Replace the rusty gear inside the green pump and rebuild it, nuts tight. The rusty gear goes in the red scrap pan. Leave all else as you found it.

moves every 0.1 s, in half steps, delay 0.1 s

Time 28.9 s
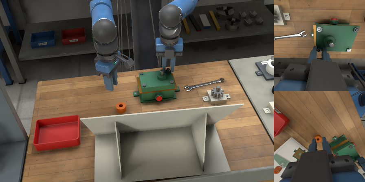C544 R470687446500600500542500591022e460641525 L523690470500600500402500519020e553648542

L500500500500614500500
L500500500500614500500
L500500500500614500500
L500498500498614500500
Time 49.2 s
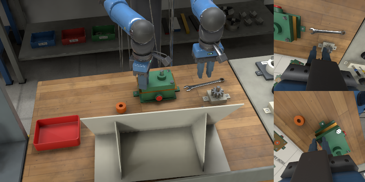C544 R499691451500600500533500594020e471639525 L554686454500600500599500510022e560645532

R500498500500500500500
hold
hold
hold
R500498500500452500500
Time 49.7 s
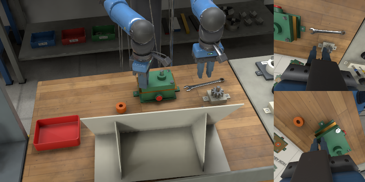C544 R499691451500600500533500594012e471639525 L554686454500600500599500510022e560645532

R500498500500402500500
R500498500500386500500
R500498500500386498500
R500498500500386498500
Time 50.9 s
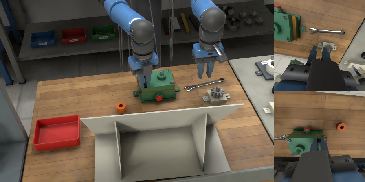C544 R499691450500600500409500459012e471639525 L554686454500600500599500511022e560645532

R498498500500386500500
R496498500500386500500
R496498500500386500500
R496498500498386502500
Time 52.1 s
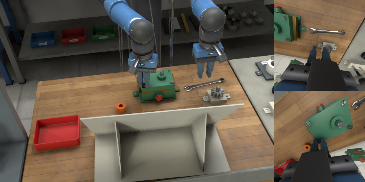C544 R499691451501600500599499489012e471639525 L554686454500600500599500510022e560645532

hold
R498498498500496500500
R500500500500508500500
R500500500500550500500
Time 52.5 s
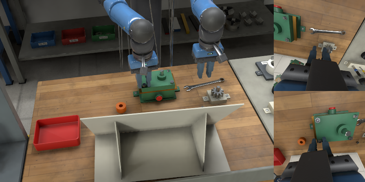C544 R499691450501600500598499518020e471639525 L554686454500600500599500510022e560645532

R500500502500592502500
R500500502500610500500
R500500500500614500500
R500500500500614500500
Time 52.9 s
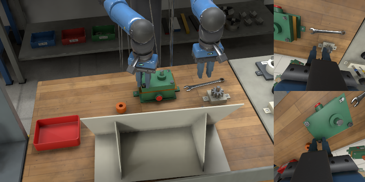C544 R499691451500600500588500452020e471639525 L554686454500600500599500510022e560645532

R500498500500614500500
R500498500500614500500
R500500500500614500500
R500500500500614500500
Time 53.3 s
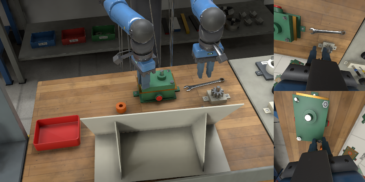C544 R499691450500600500530500405020e471639525 L554686454500600500599500510022e560645532

R500500502500614500500
R500500502500614500500
R500500500500614500500
R500498500500614500500
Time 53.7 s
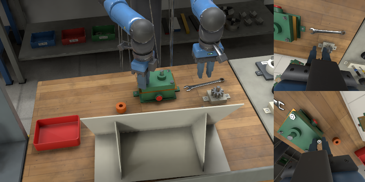C544 R499691451500600500437500422020e471639525 L554686454500600500599500510022e560645532

R500498500500614500500
R500500500500614500500
R500500500500614500500
R500498500500614500500
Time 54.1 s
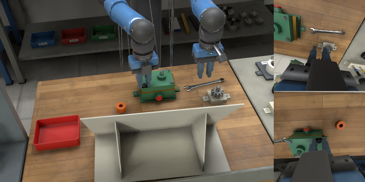C544 R499691450499600500400499498020e471639525 L554686454500600500599500510022e560645532

R500498502500614500500
R500500502500614500500
R500500500500614500500
R500498500498614500500
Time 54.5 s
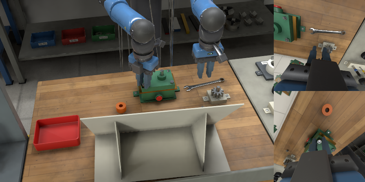C544 R499691451499600501434499575020e471639525 L554686454500600500599500510022e560645532

R500498500498614500500
R500500500500614498500
R500500500500606498480
R500500500500566500500
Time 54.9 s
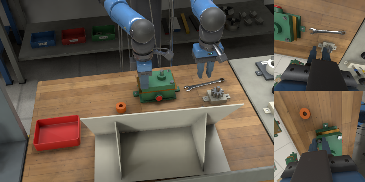C544 R499691450500600500504500600020e471639525 L554686454500600500599500510022e560645532

R500500502500522500500
R500500502500504500500
hold
hold
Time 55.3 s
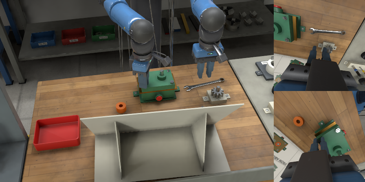C544 R499691451500600500534499594012e471639525 L554686454500600500599500510022e560645532

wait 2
R500498500500450500500
R500498500500402500500
R500498500500388500500
R500498500500388500500
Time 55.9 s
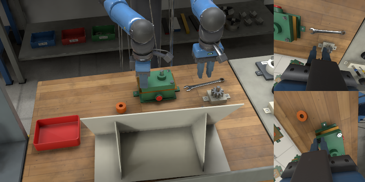C544 R499691451500600500497500600012e471639525 L554686454500600500599500510022e560645532

R500498500500386500500
R500498500500386500500
R498498500500386500500
R498498500500386500500
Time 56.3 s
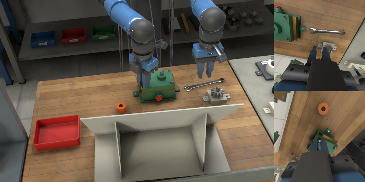C544 R499691450500600500422500563012e471639525 L554686454500600500599500510022e560645532

R498498500500386500500
R498498500500386500500
R498498500500386500500
R498498500500386500500
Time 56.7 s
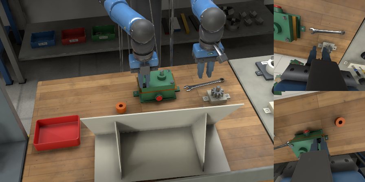C544 R499691450500600500402500481012e471639525 L554686454500600500599500511022e560645532

R498498500500386500500
R498498500500386500500
R498498500498386500500
R498498500498386500500
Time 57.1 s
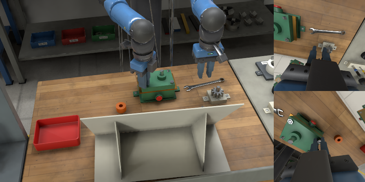C544 R499691450500600500452500412012e471639525 L554686454500600500599500511022e560645532

R498498500500386500500
R498498500500386502500
R498498500498386500500
R498498498498386500500
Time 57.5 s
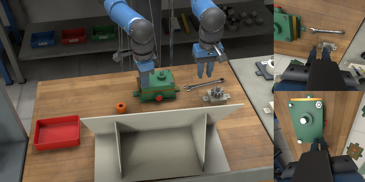C544 R499691451500600500536500407012e471639525 L554686454500600500599500510022e560645532

R498498498500386500500
R498498498500386500500
R498498498498386500500
R498498498498394500510
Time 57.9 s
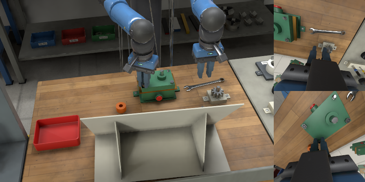C544 R499691451500600501598500478012e471639525 L554686454500600499599500510022e560645532

R498498498500434500508
hold
hold
R498498498498500500500
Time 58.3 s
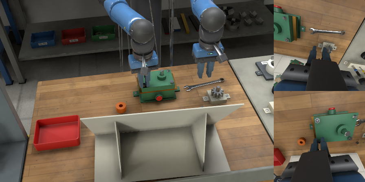C544 R499691451500600501598500519012e471639525 L554686454500600500599500510022e560645532

R500500500
R500500502500508500500
R500500502500550500500
R500500502500592500500
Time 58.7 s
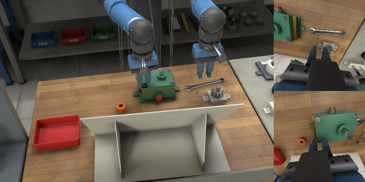C544 R499691450500600500599500511020e471639525 L554686454500600500599500510022e560645532

R500500500500610500500
R500500500500614500500
R500500500500614500500
R500498500500614500500
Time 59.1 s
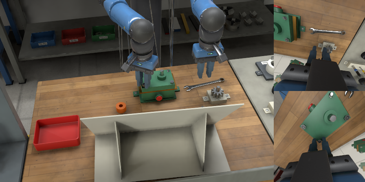C544 R499691450500600500575500434020e471639525 L554686454500600500599500510022e560645532

R500498502500614500500
R500500502500614500500
R500500500500614500500
R500500500500614500500
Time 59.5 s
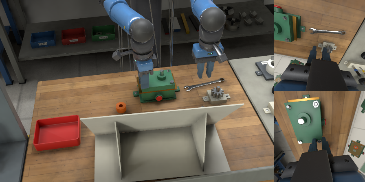C544 R499691451500600500498500400020e471640525 L554686454500600500599500510022e560645532

R500500500500614500500
R500500500500614500500
R500498500500614500500
R500498502500614500500
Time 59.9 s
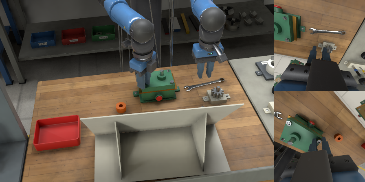C544 R499691450500600499429499429020e471639525 L554686454500600500599500510022e560645532

R500500502500614500500
R500500500500614500500
R500498500500614498500
R500498500500614498500
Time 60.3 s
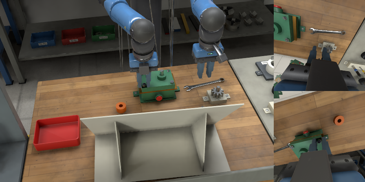C544 R499691450499600500402499520020e471639525 L554686454500600500599500510022e560645532

R500500500500614500500
R500500500500614500500
R500500500500614500500
R500500500500614500500
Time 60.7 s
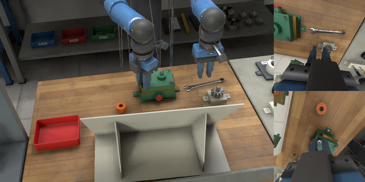C544 R499691450500600500452500588020e471639525 L554686454500600500599500510022e560645532

R500498502500614500500
R500498502500606500480
R500500500500566500500
R500500500
